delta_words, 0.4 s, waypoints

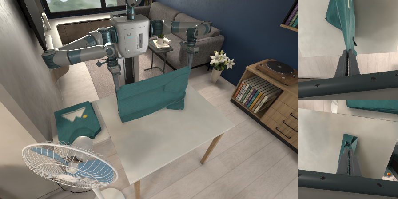R -196 684 813, 9 98 -16, -47 18 86, 4. L 354 682 1113, 10 98 -17, -47 19 86, 4. Base. Camera 968, 2 70 72, 100 -3 0

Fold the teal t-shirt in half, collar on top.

R left 10 down 21 away 18 tipaway 2 tipleft 1 close 4 L left 10 down 22 away 19 tipaway 2 tipleft 1 close 2 B500500500
